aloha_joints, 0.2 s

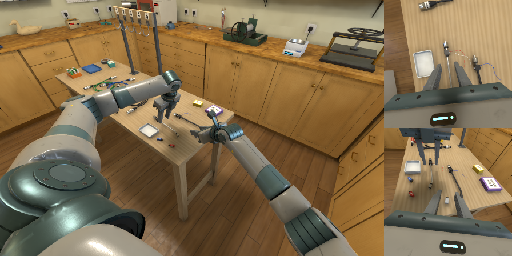R joints 52 -17 -67 66 -137 45 -1, 602 423 856, 27 78 -57, 95 -32 0, 42. L joints 48 65 -48 92 54 -99 -74, 567 623 851, 1 34 -94, 100 -4 0, 42. Torso joints 690. Camera 120 57 1422, 57 47 -67, 64 -77 0
[0.833, 1.139, -0.831, 1.611, 0.947, -1.733, -1.290, 0.33, 0.908, -0.289, -1.176, 1.153, -2.391, 0.789, -0.024, 0.33, 0.690]

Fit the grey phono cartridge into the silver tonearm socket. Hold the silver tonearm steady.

[0.814, 1.139, -0.833, 1.603, 0.946, -1.701, -1.296, 0.21, 0.897, -0.291, -1.182, 1.128, -2.386, 0.766, -0.041, 0.26, 0.690]
